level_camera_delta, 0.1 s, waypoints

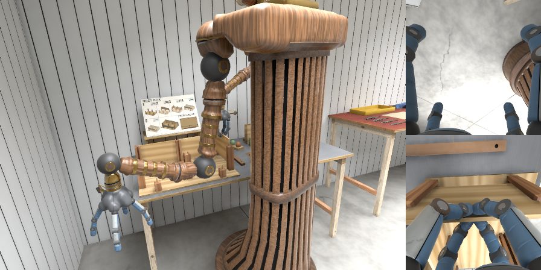R 99 471 1498, 0 100 -3, -50 -2 -86, 7, tips 0 -13 176, 11 -3 176, -2 14 177, -14 4 176. L -370 605 761, 0 100 0, -20 0 98, 195, tips 0 110 179, 110 0 179, 0 -110 179, -110 0 179. Base. Camera 683, -2 30 96, 100 7 0

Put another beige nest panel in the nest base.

R500510500500500500493t494532474i471521477m518459463r535477470 L500499500499500500500 B500499500
